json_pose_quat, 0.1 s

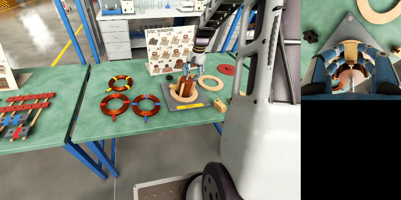R 847 -162 953, -1 0 -100, -71 -70 0, 26, tips 19 -21 146, 18 21 146, -18 21 146, -18 -21 146. Base. Camera 294 176 1374, 68 -12 -72, -17 -99 0
{"arm": {"position": [0.847, -0.162, 0.953], "rotation": [0.001, 0.923, -0.385, -0.003], "gripper": 0.026, "thumb": [0.019, -0.021, 0.146], "index": [0.018, 0.021, 0.146], "middle": [-0.018, 0.021, 0.146], "ring": [-0.018, -0.021, 0.146]}, "base": [0.000, 0.000, 0.000]}

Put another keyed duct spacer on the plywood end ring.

{"arm": {"position": [0.847, -0.162, 0.914], "rotation": [0.001, 0.923, -0.385, -0.002], "gripper": 0.012, "thumb": [0.019, -0.004, 0.139], "index": [0.018, -0.003, 0.136], "middle": [-0.018, -0.003, 0.136], "ring": [-0.018, 0.003, 0.136]}}
